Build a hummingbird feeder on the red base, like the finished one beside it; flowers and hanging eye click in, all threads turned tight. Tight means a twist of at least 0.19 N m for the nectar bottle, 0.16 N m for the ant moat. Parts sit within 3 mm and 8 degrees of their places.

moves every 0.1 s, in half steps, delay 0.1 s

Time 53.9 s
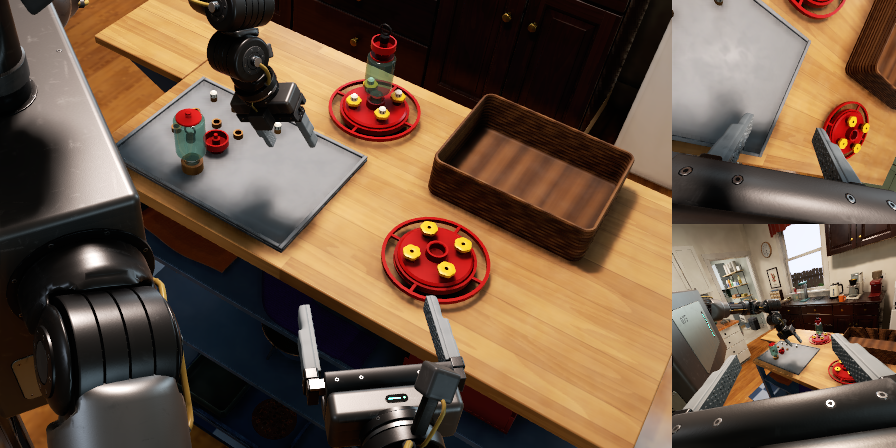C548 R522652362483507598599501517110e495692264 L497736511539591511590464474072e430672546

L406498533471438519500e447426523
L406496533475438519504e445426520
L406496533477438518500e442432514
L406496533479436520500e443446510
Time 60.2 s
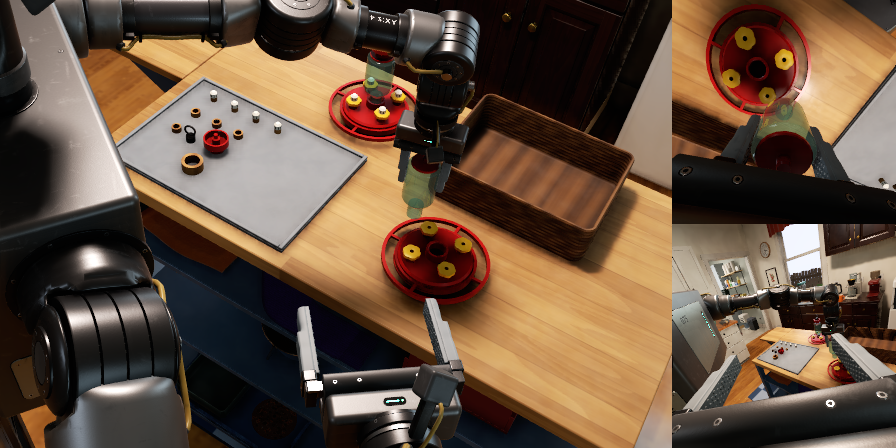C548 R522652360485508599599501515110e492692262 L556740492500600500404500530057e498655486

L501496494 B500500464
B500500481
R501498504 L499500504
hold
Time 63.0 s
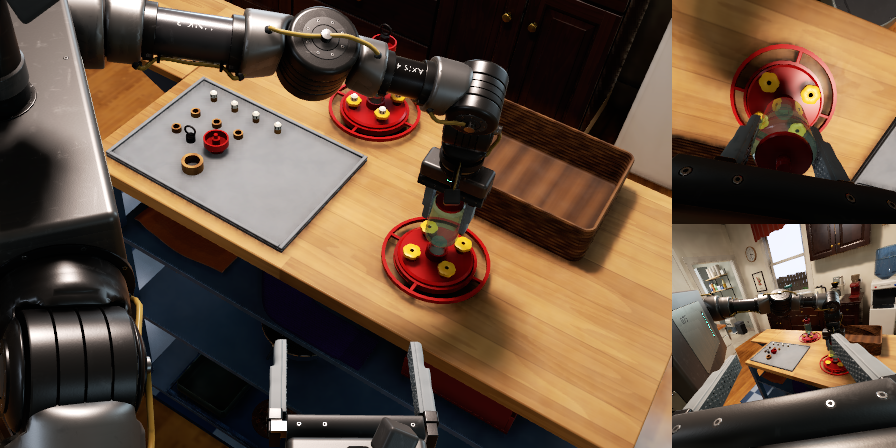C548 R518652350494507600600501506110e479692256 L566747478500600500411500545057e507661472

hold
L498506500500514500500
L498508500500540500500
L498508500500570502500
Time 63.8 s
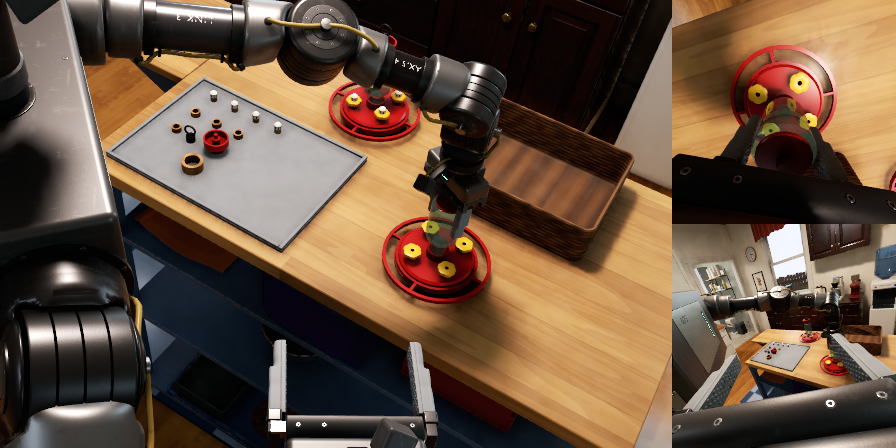C548 R518652350494507600600501506110e479692256 L566747478500600500457500590057e507658476

L498510500500612502500
L498512500502612500500
L498512500502612500500
L498510500502612500500
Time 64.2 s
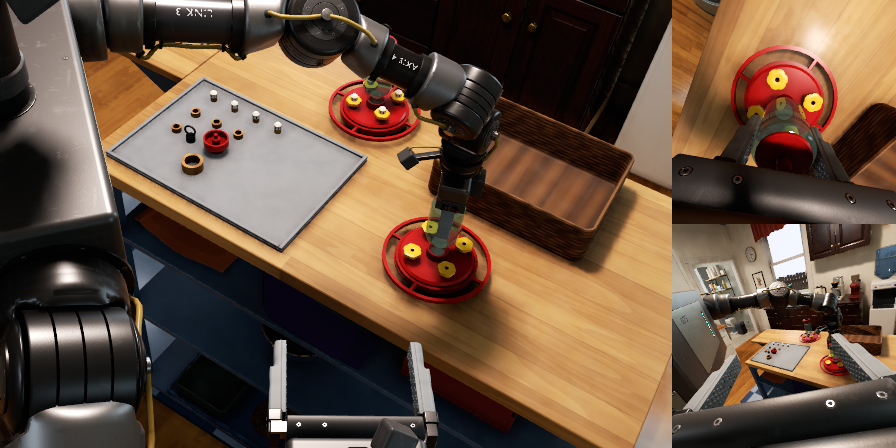C548 R518652350494507600600501506110e479692256 L566747478501600500529500596057e507654478

L498510500502614500500
L498512500502614500500
L498512500502612500500
L498510500502612500500
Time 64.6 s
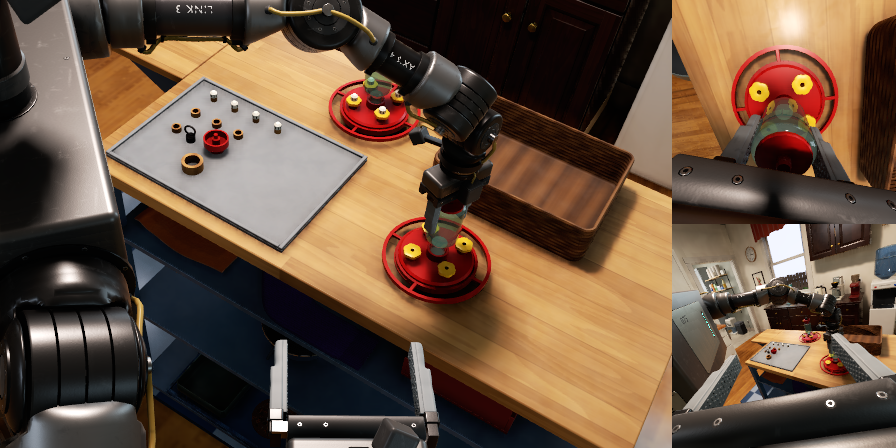C548 R518652350494507600600501506110e479692256 L566747478500600500586500551057e507650479

L498510500502612500500
L498510500500612500500
L498510500500612500500
L498510500500612500500
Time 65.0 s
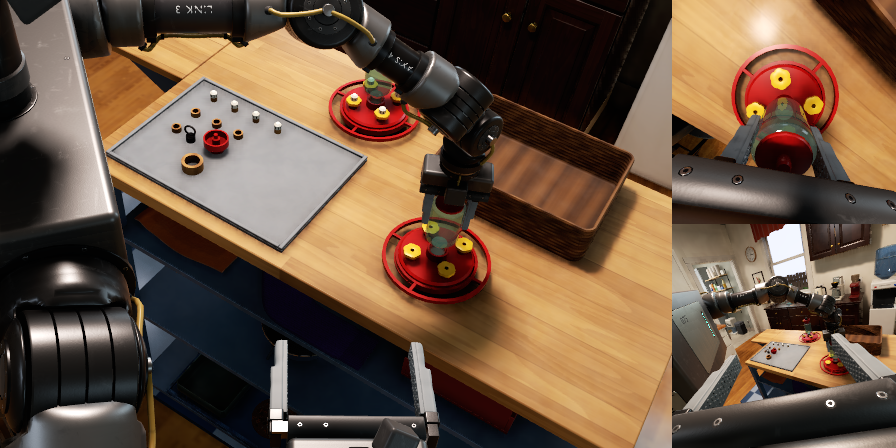C548 R518652350494507600600501506110e479692256 L566747478500600500598500480057e507647478

L498510500500612500500
L498510500500614500500
L498508500500612500500
L498508500500612500500
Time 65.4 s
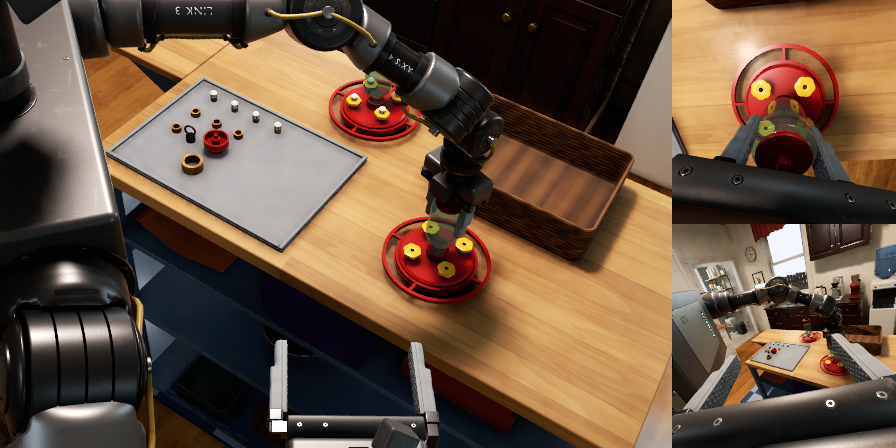C548 R518652350494507600600501506110e479692256 L566747478500600500559500419057e507648478

L498508500500612500500
L498508500500612500500
L498506500500614500500
L498506500500614500500
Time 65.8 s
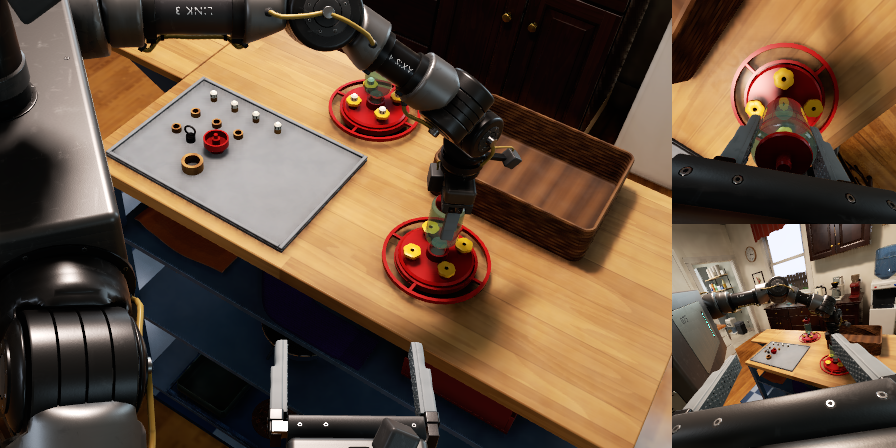C548 R518652350494507600600501506110e479692256 L566747478500600500489500401057e507648478

L498508500500612500500
L498508500500612500500
L498508500500612500500
L498508500500612500500
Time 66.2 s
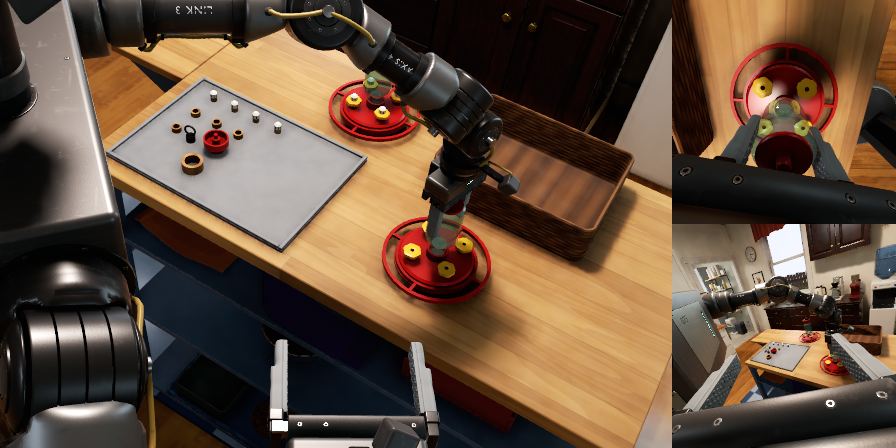C548 R518652350494507600600501506110e479692256 L566748478500600500425500434057e507648478

L498508502500612500500
L498508502500610500500
L498508500500612502500
L498510500500612502500
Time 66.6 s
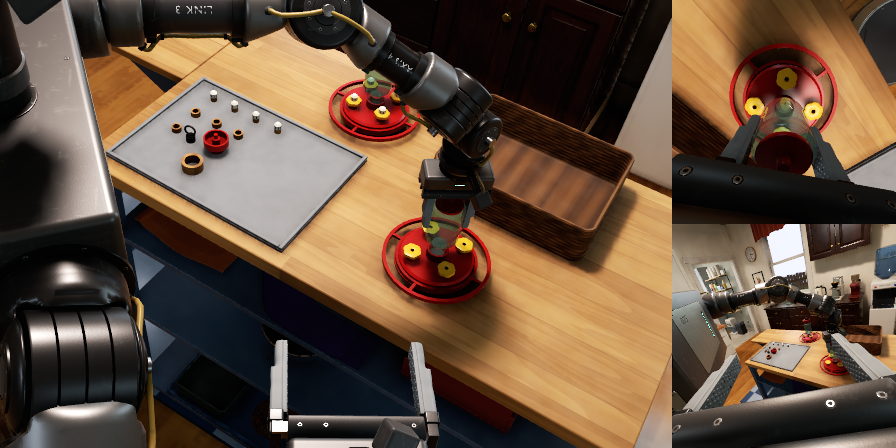C548 R518652350494507600600501506110e479692256 L566748478500600500400500501057e507648478

L498510502500604502500
L496510501500584500500
L496510501500556500500
L496510501500528500500
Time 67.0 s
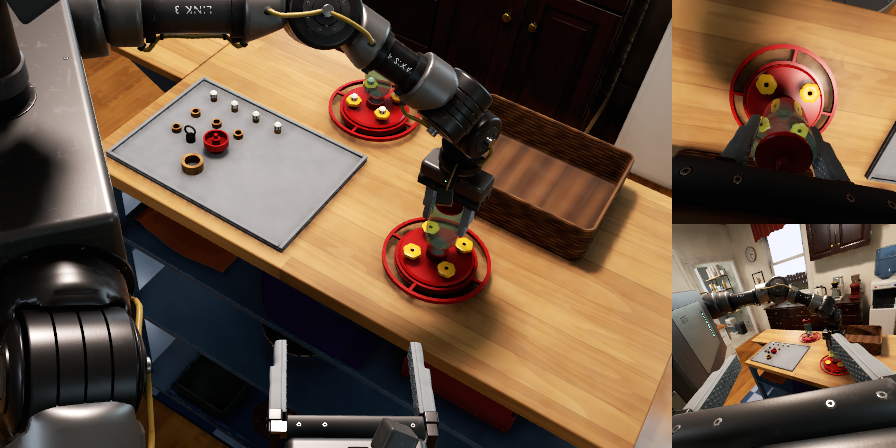C548 R518652350494507600600501506110e479692256 L566748478501600500420501560057e507648478

hold
hold
L496506501
L498504500500500502513
L498502500
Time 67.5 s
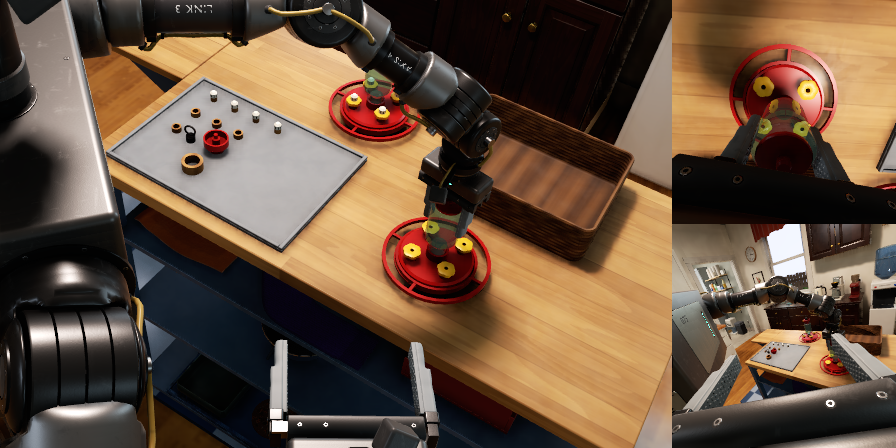C548 R518652350494507600600501506110e479692256 L566748478501600500425501566057e507647479

L498502500500500500500
hold
hold
hold
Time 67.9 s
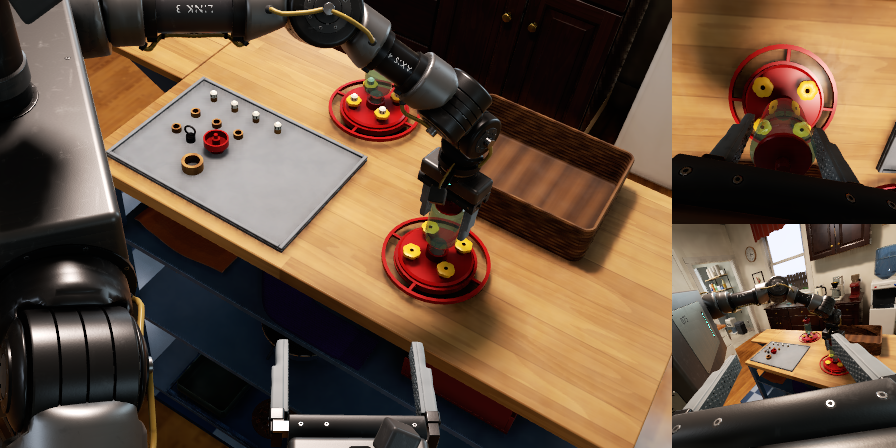C548 R518652350494507600600501506110e479692256 L566748478500600500425500566070e507647479

L500500500500494500500
L500500502500462500500
L500500502500424500500
L500500502500398500500
